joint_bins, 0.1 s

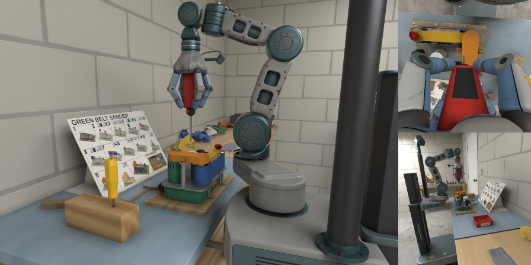R joints 59 -66 -25 104 -1 101 -36, 338 -119 325, 0 0 -100, 72 70 0, 48, tips 0 -35 156, 34 0 157, 0 32 156, -33 0 157. Torso joints 573. Base. Camera 64 668 370, 29 -94 -17, -95 -30 1

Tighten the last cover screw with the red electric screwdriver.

119 125 126 131 128 127 142 53 128 128 128 128 128 128 128 128 128 128 128 128 128 128 128 128
